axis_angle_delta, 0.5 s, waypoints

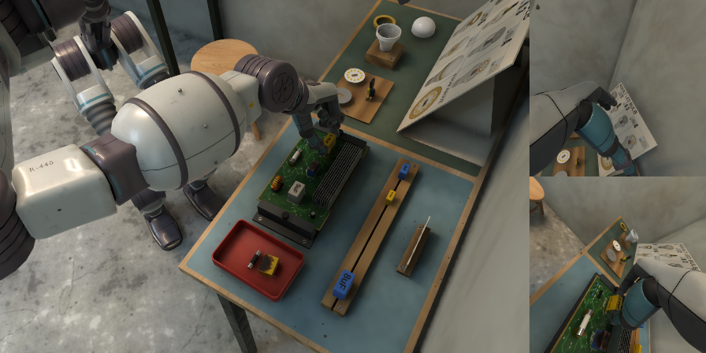R 555 225 69, 37 11 -92, -33 94 -2, 17, tips 21 32 153, 23 83 155, 9 55 79. L 560 393 370, 71 28 -65, 37 -93 0, 119, tips 21 13 152, 30 -130 154, 6 -130 154. Base. Camera 973 -188 784, -49 29 -82, 59 80 -6

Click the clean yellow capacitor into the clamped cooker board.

right position: 0.1 -0.2 -1.5; rotation: 0.06 0.35 0.94 1.1; gripper: 0.0; thumb: 0.4 3.1 -1.0; index: 0.5 -3.0 -1.0; middle: 0.0 0.0 0.0
left position: 0.0 0.0 0.0; rotation: -0.31 0.95 -0.05 0.1
base: 0.1 0.0 0.0
